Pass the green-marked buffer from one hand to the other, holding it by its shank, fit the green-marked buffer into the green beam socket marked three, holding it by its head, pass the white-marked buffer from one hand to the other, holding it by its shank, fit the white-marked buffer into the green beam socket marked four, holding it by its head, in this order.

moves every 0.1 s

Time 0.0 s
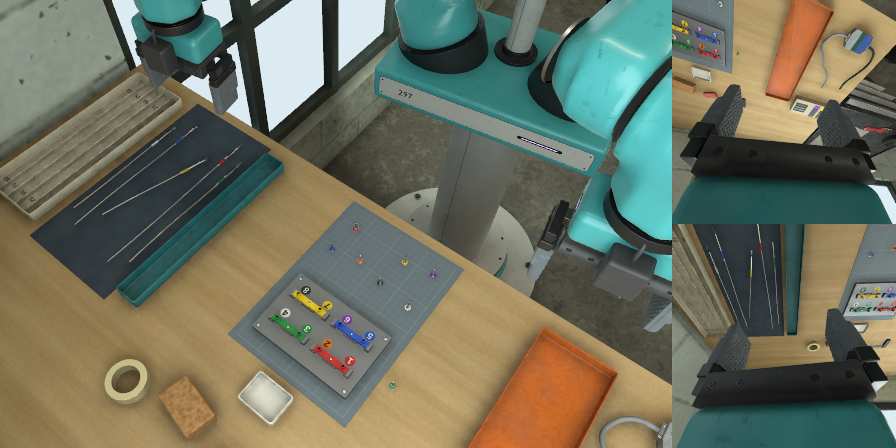C556 R456635395501600500587500451094 L562617312501600500588500452094

L500500500500500500460
L496507500501501499460
L490519501503502498460
L484530502506502496460
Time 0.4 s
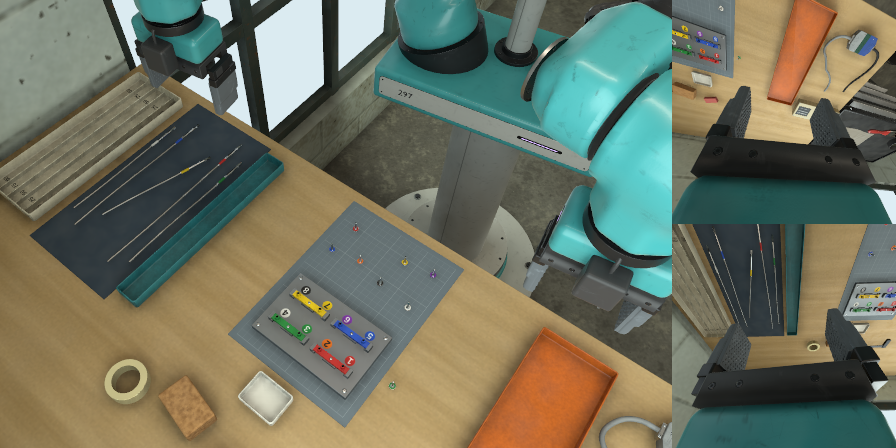C556 R456635395501600500587500451094 L559623312503600503587499450070

L479538502507503495460
L477542502508504495461
L477543503508504494500
L477543503508504494500
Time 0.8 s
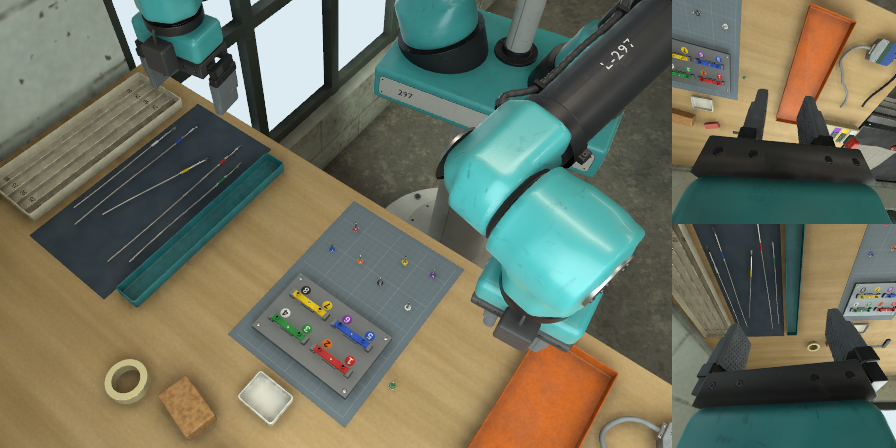C556 R456635395501600500587500451094 L549641314512598515584498445034

L476543502508504495500
L477543502508504495500
L477543502507504495500
L477543502507504494500
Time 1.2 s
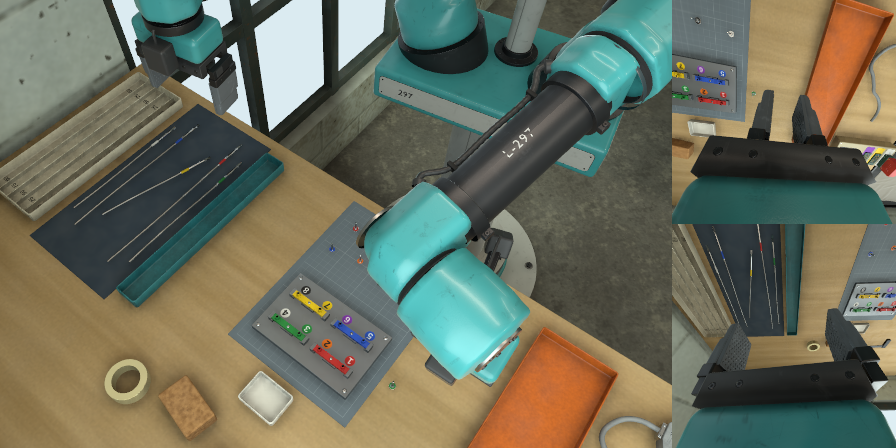C556 R456635395501600500587500451094 L539660314521594526580498440026

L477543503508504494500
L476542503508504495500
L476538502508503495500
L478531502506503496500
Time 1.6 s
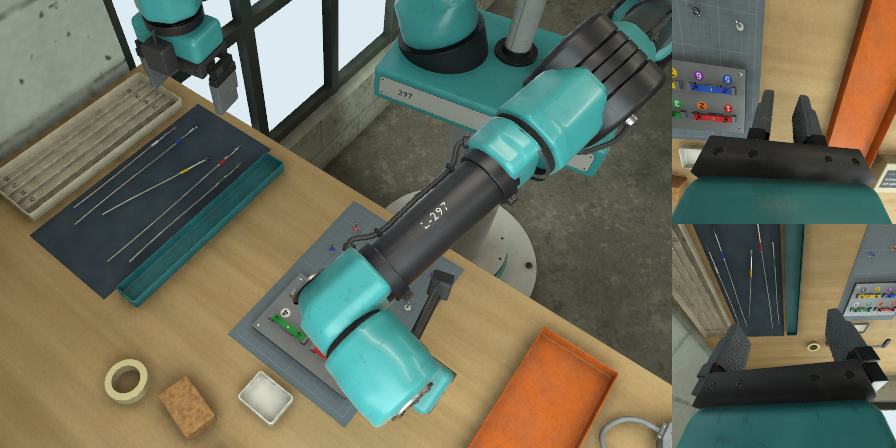C556 R456635395501600500587500451094 L528678315530588536577500436026

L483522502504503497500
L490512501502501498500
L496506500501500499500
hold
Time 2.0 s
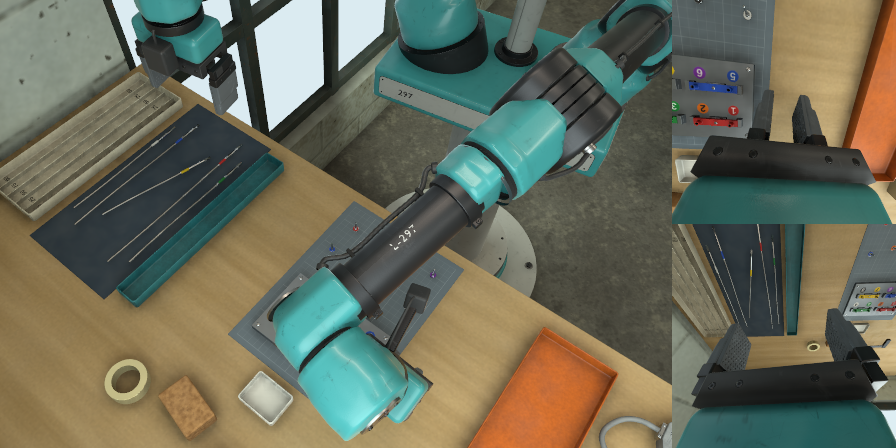C556 R456635395501600500587500451094 L525683316533587538576500435026

hold
hold
L508500490
L515500481
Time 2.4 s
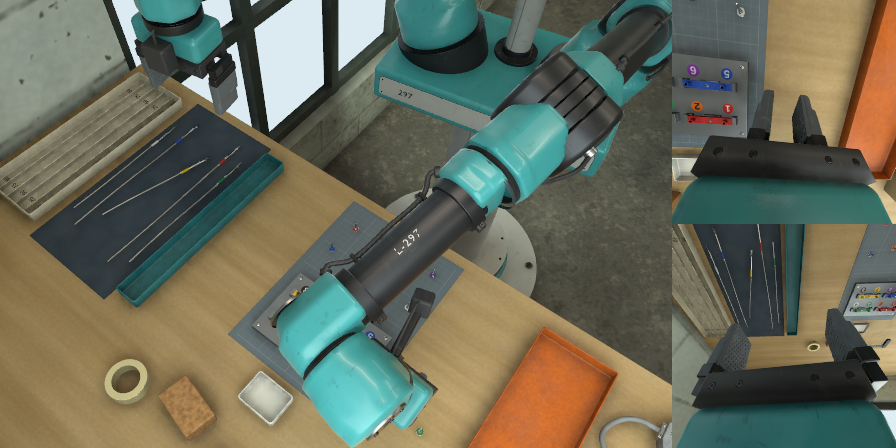C556 R456635395501600500587500451094 L527682313533587538576500434026

L516500480
L512500485
L507501491
L503500497
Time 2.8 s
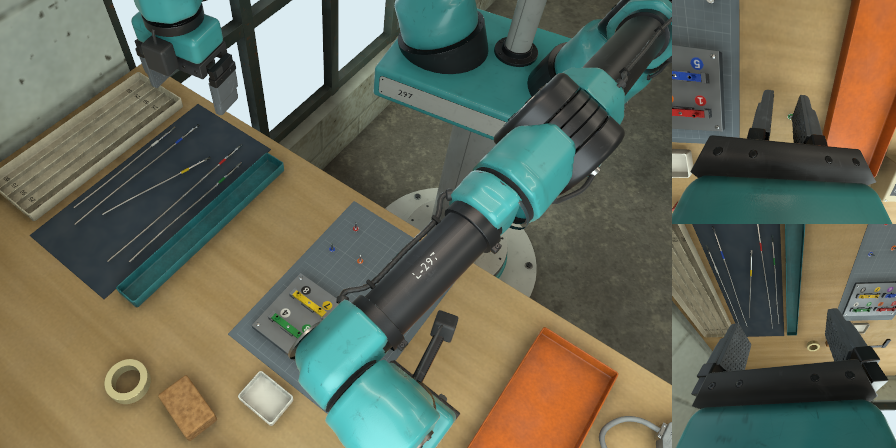C556 R456635395501600500587500451094 L532683307533587538576500435026

hold
hold
L501500493498501502500
L502499487496501504500
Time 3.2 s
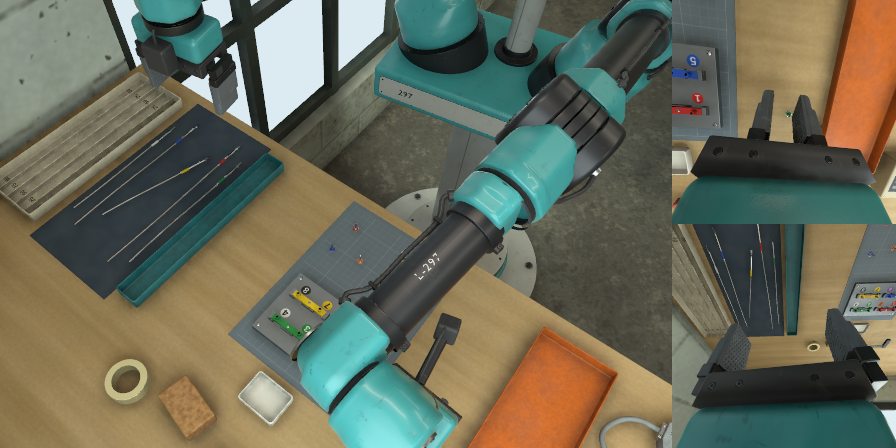C556 R456635395501600500587500451094 L532682305531588536575500434026

L503499486496501504500
L502499489496501503500
L501500494
L500500498
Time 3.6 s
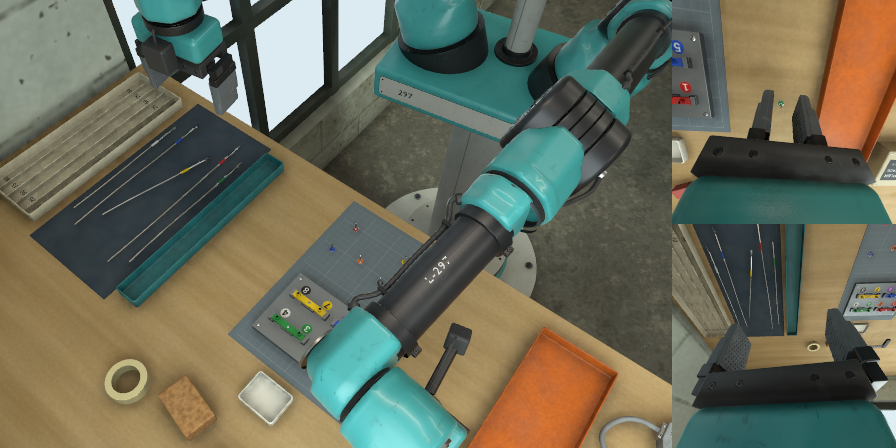C556 R456635395501600500587500451094 L533682301528591532574500433026

hold
hold
L500509500
L500517500
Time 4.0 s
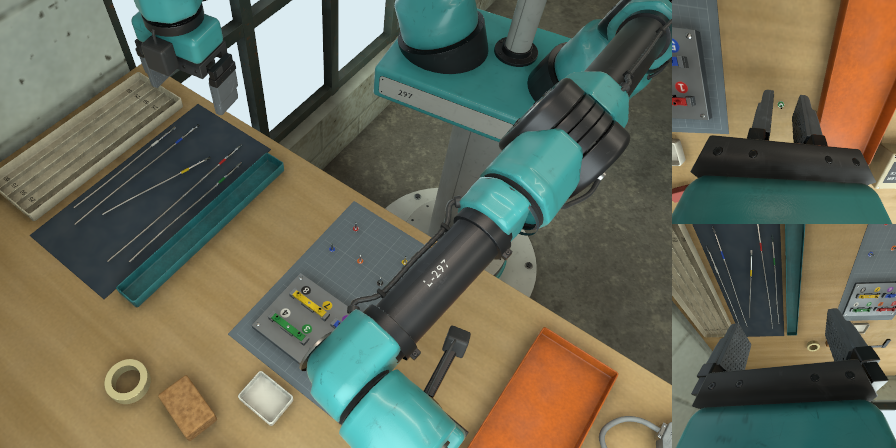C556 R456635395501600500587500451094 L533685301528591532574500433026

L500518500
L500514500
L500508500
hold
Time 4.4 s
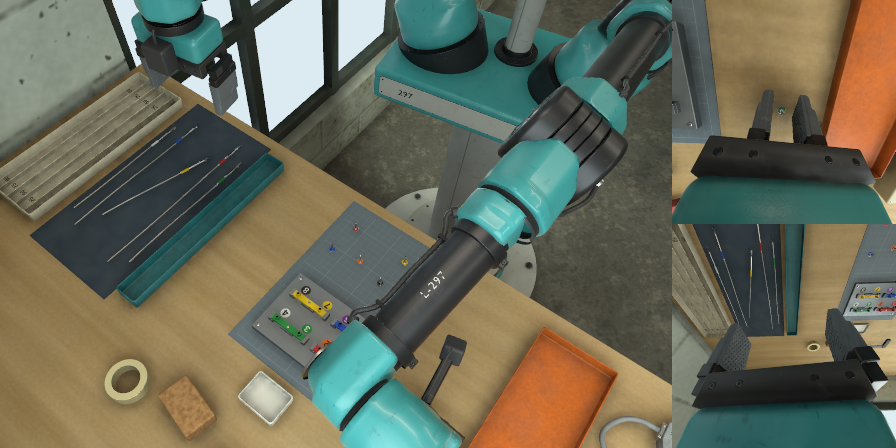C556 R456635395501600500587500451094 L533690301528591532575500433026

hold
L500500500500500500474
hold
hold
hold
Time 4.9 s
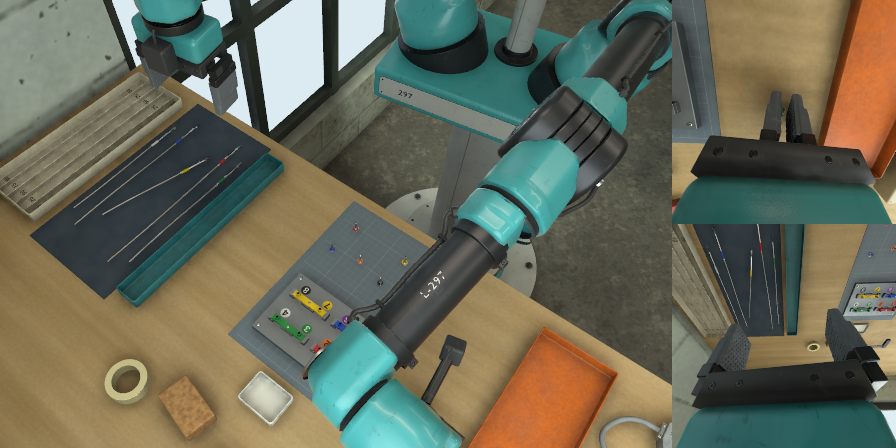C556 R456635395501600500587500451094 L533690301528591532575500433006

hold
hold
hold
hold
L499486501502498504500
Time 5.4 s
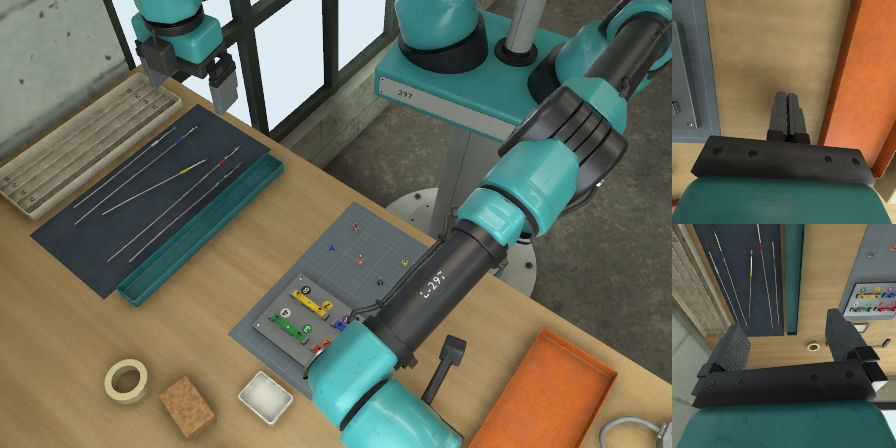C556 R456635395501600500587500451094 L533689301528591532575501434001

R501500499500500499460 L498473502504496509500
R508502494498501495460 L499470506506494512500
R515505487496501491460 L499475511508493513500
R521507482494502488460 L498482514508493514500
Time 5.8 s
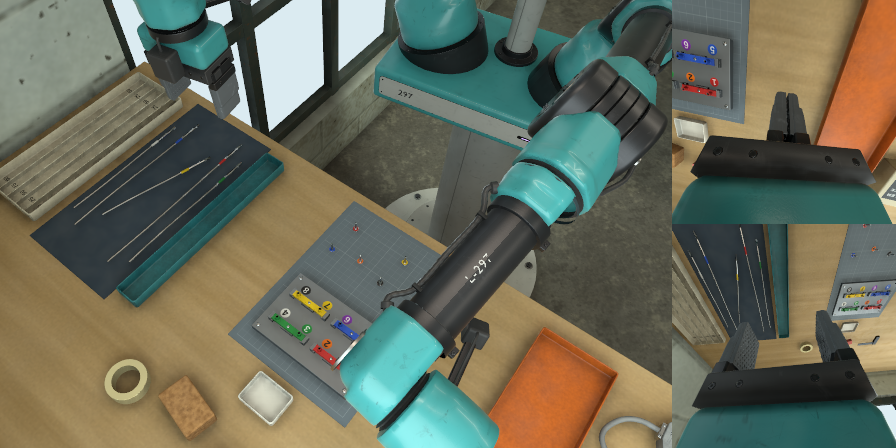C556 R461636391510599496586489450067 L532677305508590542579521442001

R525508479493502484460 L498487516508492515500
R526508478492502483463 L499488517508491515500
R526508477492502483500 L499488517508492515500
R526507477492503483500 L499488516508492515500
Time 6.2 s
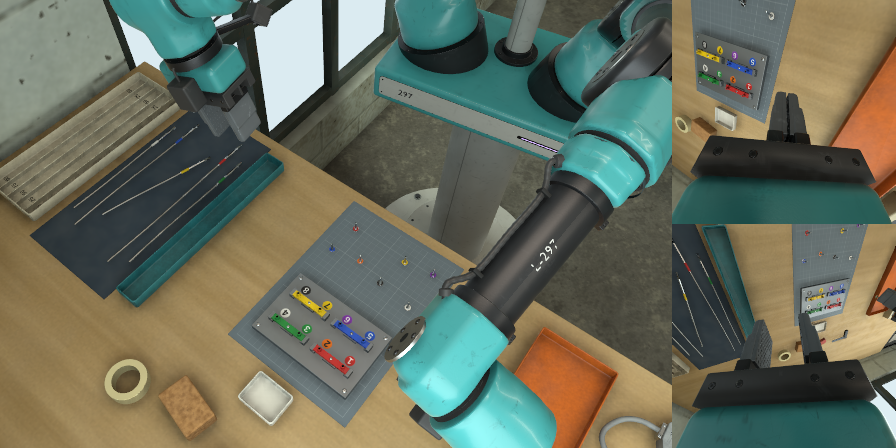C556 R473640381534593484578463450031 L531672312482584552578544455001

R526507477492503483500 L499488516508492515500
R527507477492502483500 L499488516508492515500
R526507477492502483500 L499488516508492515500
R526507478492502482500 L500487516508492515500
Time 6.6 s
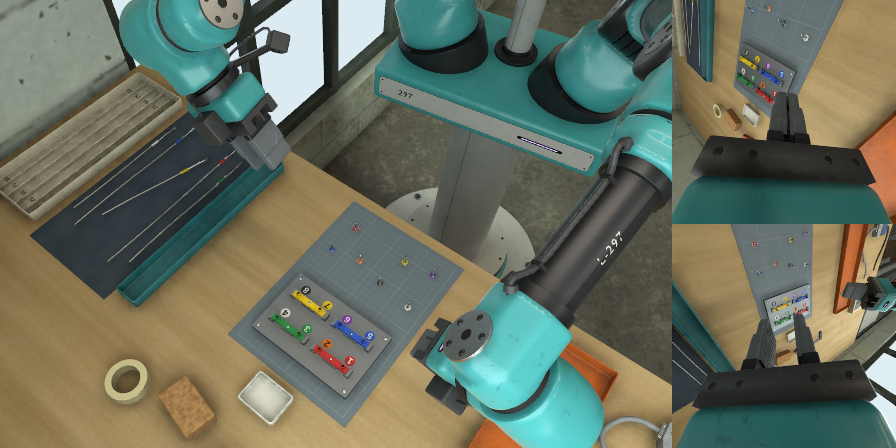C556 R484643371555579472564439453026 L531667320458571557570565471001

R525507478492502483500 L500487515508492514500
R525506477492503483500 L500488515508492514500
R526506478493503482500 L499488515508492515500
R525506478492502483500 L500487515508492515500
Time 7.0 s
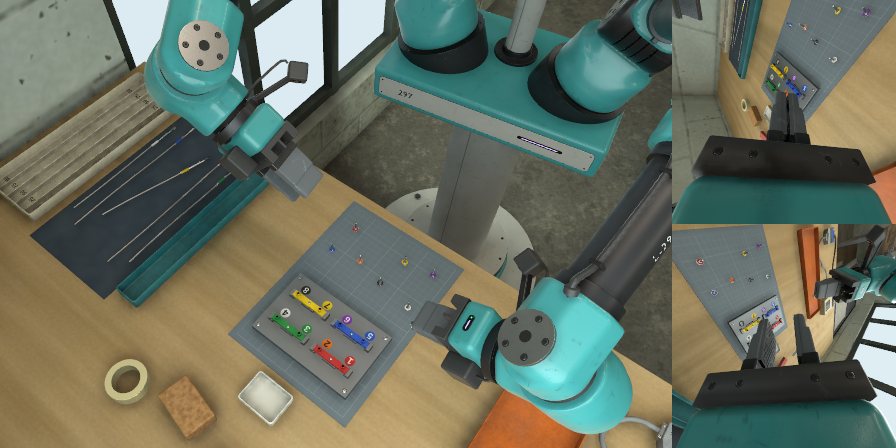C556 R496646361572558462543420459026 L530661326437552558556582487001

R525506477492502483500 L500487515508493515500
R524506478492502483500 L500487515508493515500
R525506478492502482500 L501488515508492515500
R524506479492503482500 L501487515508492515500
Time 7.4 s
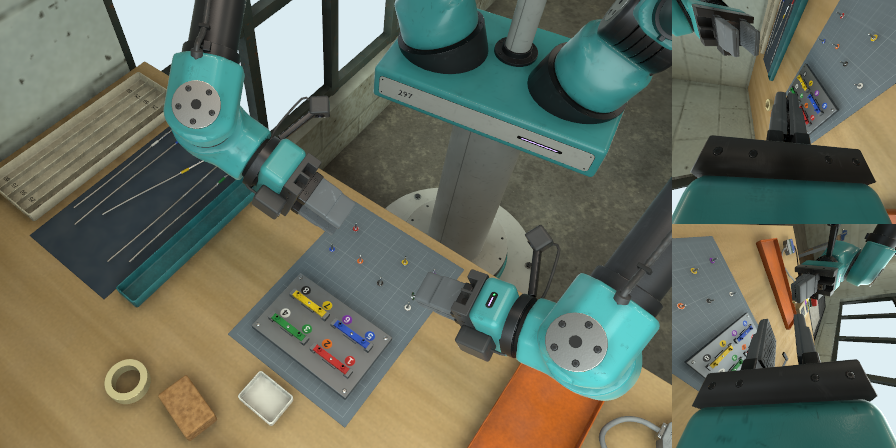C556 R507648351582533454520407468026 L530655333421530554537593503001

R524506478492503483500 L501487514508493515500
R525505479492502483500 L501487514508493514500
R525503480493502484500 L501489513507493513500
R522502484495502487500 L501491510506494511500
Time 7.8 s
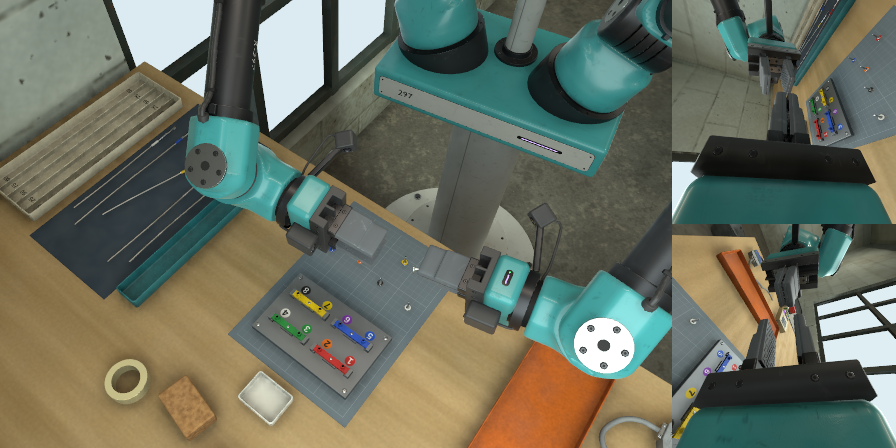C556 R517650342585508449495403478026 L530650339412507547516597516001

R518500489496501491500 L502494506504496508500
R509499494 L501497504
L500499501
hold
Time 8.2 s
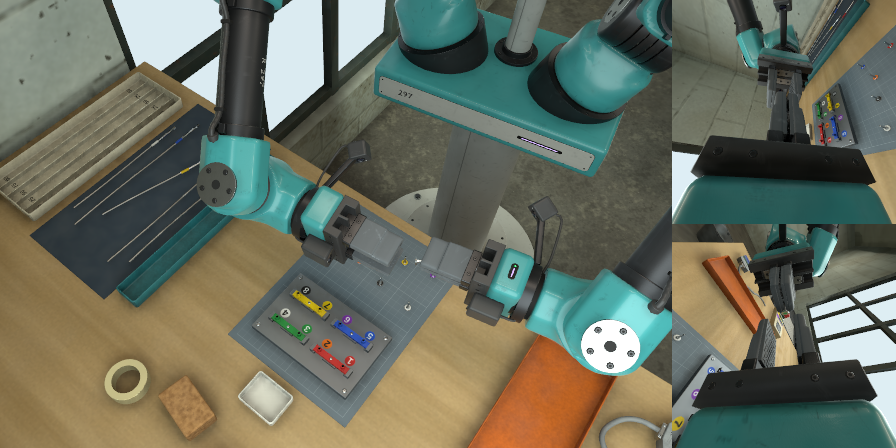C556 R521650340585502448490402481026 L531649340411501545511598519001

hold
R507499495
R513499491500501500500
R513499491
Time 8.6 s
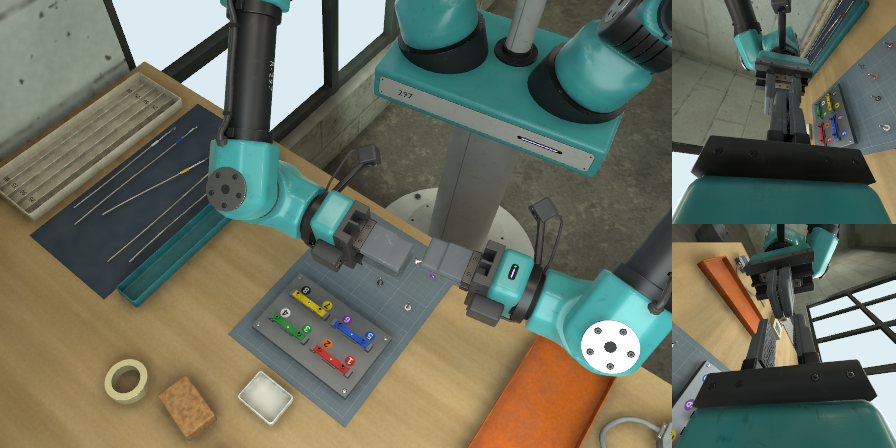C556 R524649337585501447490402481026 L531649340411501545511598519001

R509500494
R505500497
R502500499
hold
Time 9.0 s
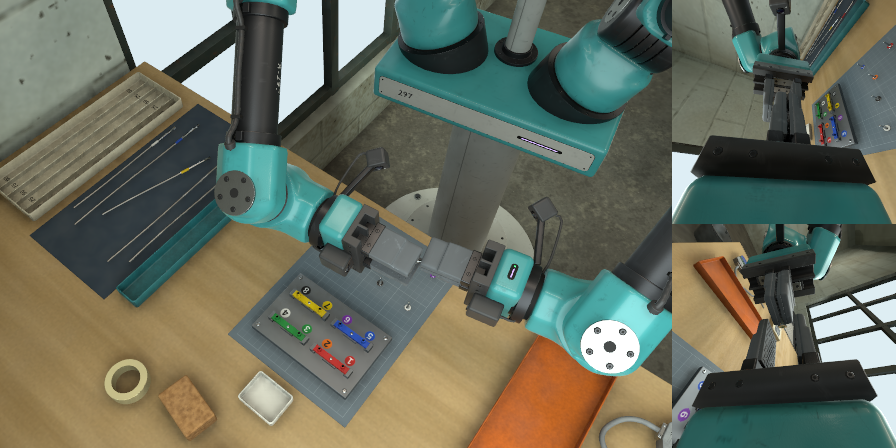C556 R526649336585502447490402481026 L530649340411501545511598519001

R500500500500500499474
hold
hold
hold
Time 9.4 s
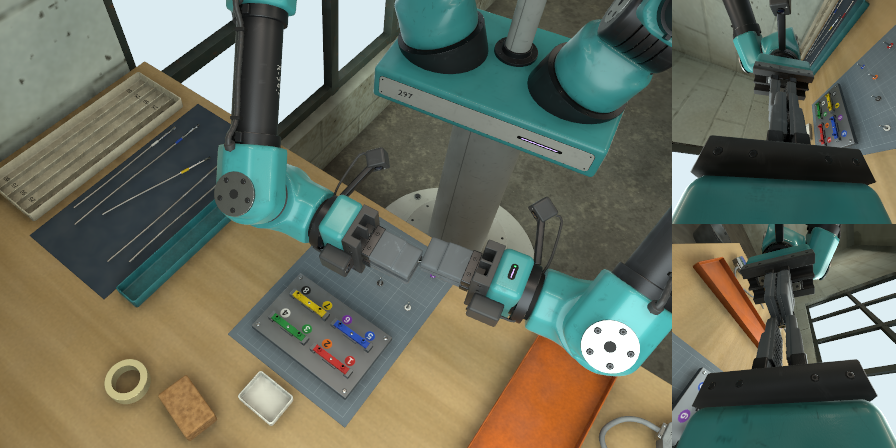C556 R526649336585501447489402481009 L531649340411501545511598519001

hold
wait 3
L500500500500500500529
hold
hold
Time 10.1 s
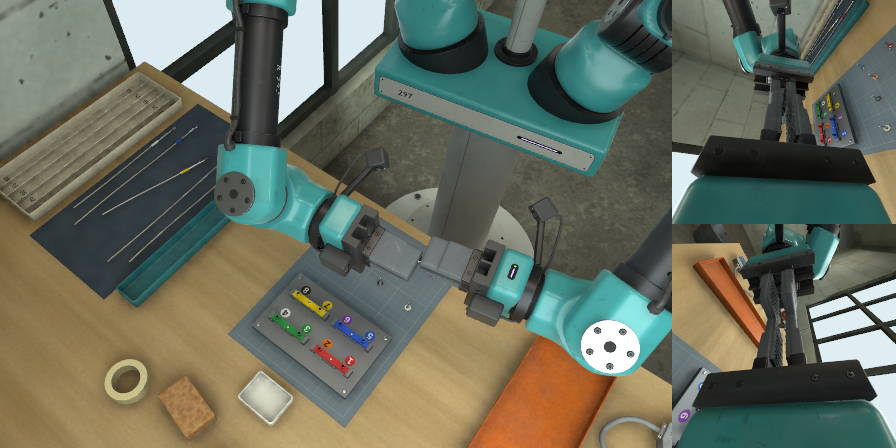C556 R526649336585501447489402481008 L531649340411501545511598519014

hold
hold
hold
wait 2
R492502504502501505500 L512500494
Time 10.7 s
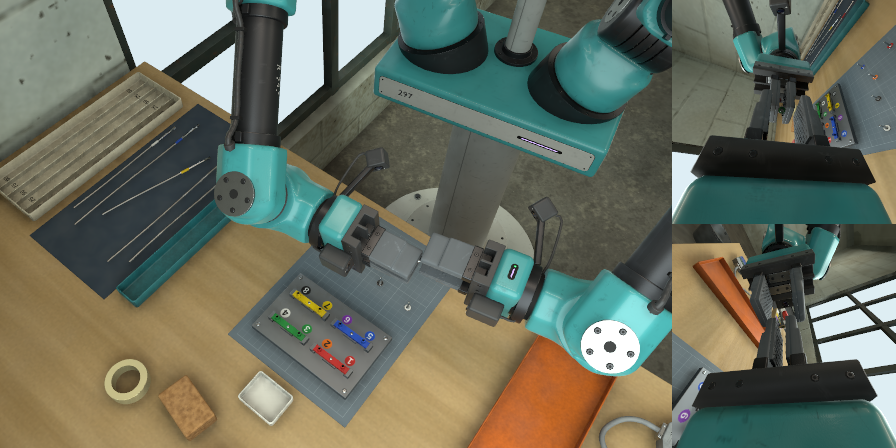C556 R526649336585501447489402481008 L531649340411501545511598519030

R484504506503502511500 L524500488
R484507503503503515500 L528499485
R486509498504504516500 L526500485
R488510495505504517500 L527500484
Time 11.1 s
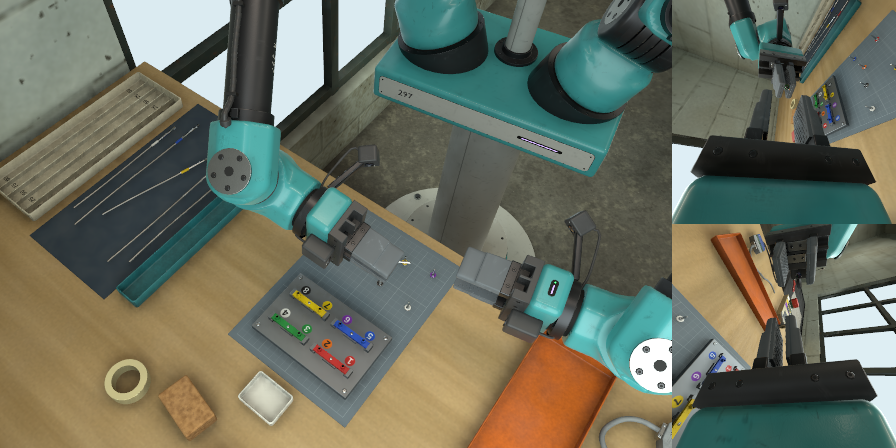C556 R520652337581520444507403476008 L542649335411501545511598519030

R487510495505504518500 L527500485
R488510496505504518500 L527500485
R488510496505504518500 L525500485
R487510496505504518500 L523500486
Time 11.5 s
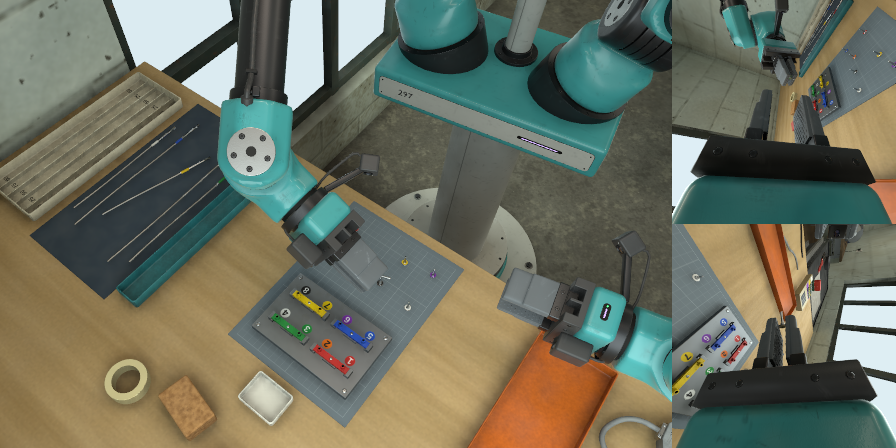C556 R514657335569545443531411468008 L554649328411501545511598519030

R487510496505504518500 L518500489
R487510496505504518500 L510500495
R487510496505504518500
R487510496505504518500
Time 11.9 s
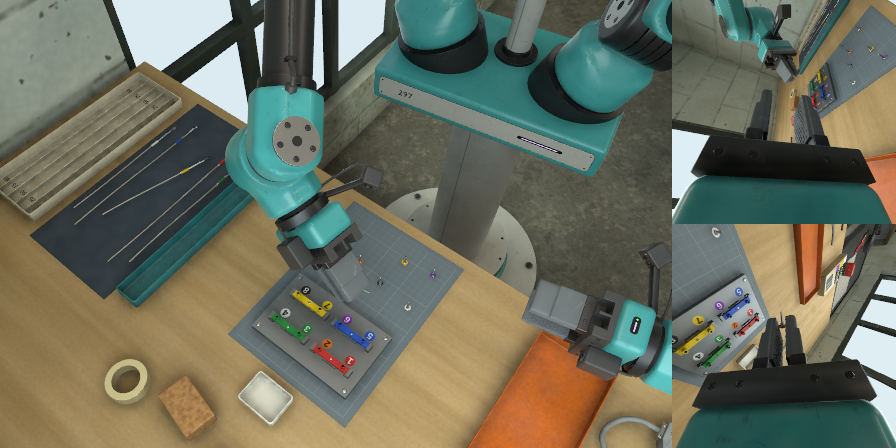C556 R508661334551565443551424459008 L559649325411501545511598519030

R487510496505504518500 L499500500
R486509497505504518500
R486509497505504518500
R488509497504504517500
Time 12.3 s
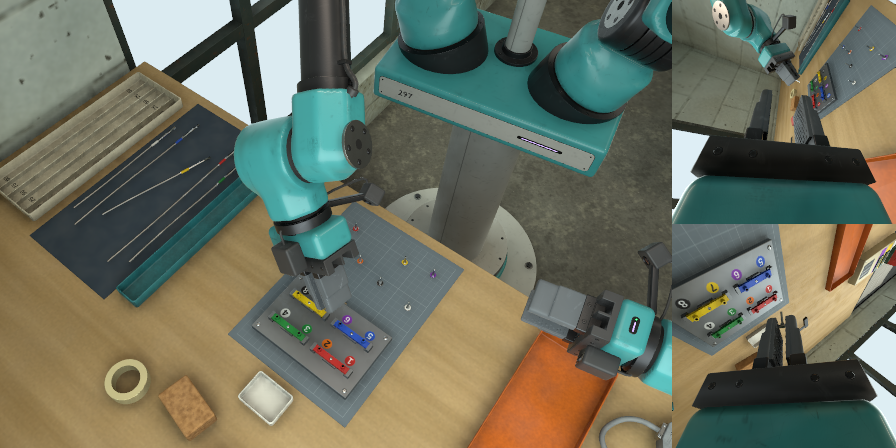C556 R502665332528580447567444451008 L559649325411501545511598519030

R489508497504504516500
R489507497504504515500
R489507497504503514500
R490508498504503514500
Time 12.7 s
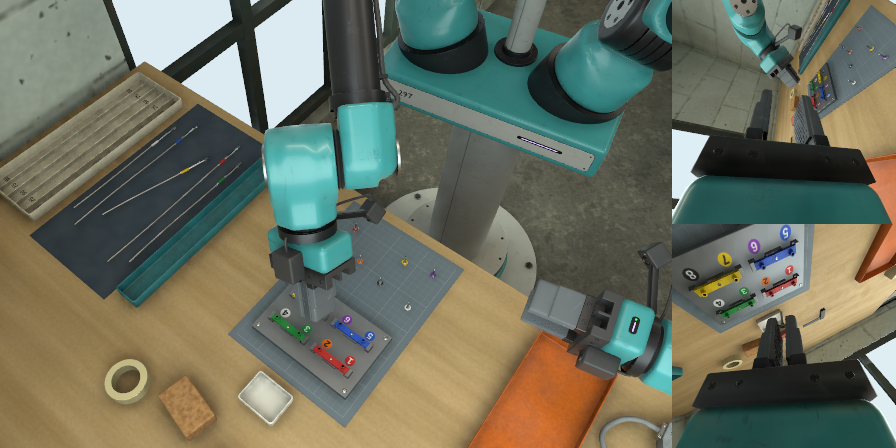C556 R496668331506587451575463445008 L559649325411501545511598519030

R490508498503503514500
R489507498503503515500
R488509498504503516500
R488513498504503516500
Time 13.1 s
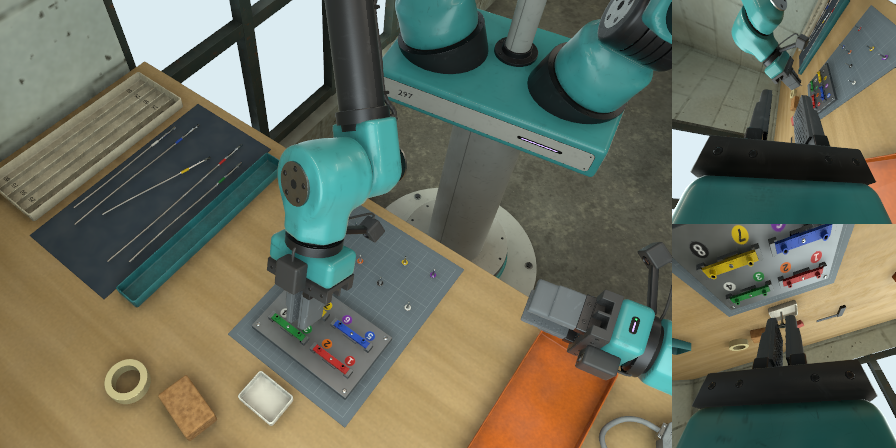C556 R492672330484589456578485440008 L559649325411501545511598519030

R491516498503503513500
R495516499502503510500
R498512500501501506500
R500504500500500502500
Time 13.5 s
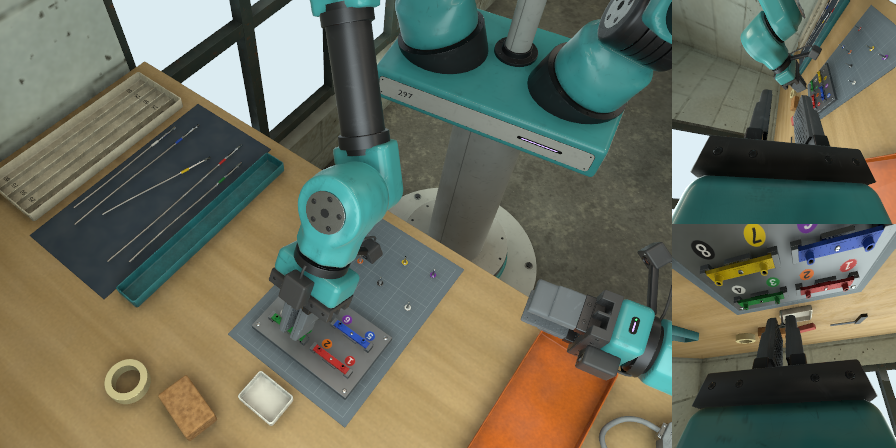C556 R489678329469586460577499437008 L559649325411501545511598519030

R500500500
hold
hold
R499501501
